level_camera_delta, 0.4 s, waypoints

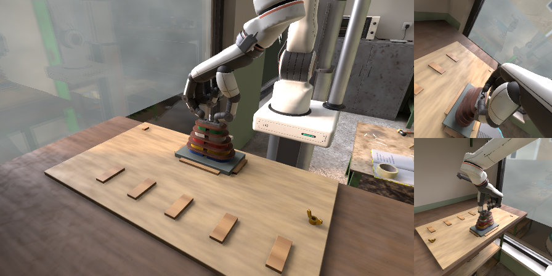R 12 256 581, 0 100 0, -87 0 49, 13, tips 24 43 154, 24 92 157, 9 62 105, -14 58 92, -31 57 83. Base. Camera 380, 1 47 88, 100 -1 0

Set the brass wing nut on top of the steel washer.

R524471470500486500499t500499500i500498500m500500501r500500501l501499501 B500500500
